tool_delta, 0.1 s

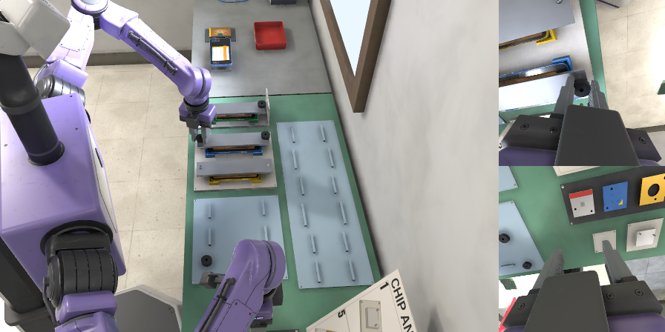R 12 898 385, 0 100 0, 6 0 -100, 63. L -148 1003 985, 0 100 0, -94 0 34, 25. Base. Camera 1879, 0 76 66, 100 0 0

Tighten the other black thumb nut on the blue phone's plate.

R500500500 L501500500500500502492 B500500500
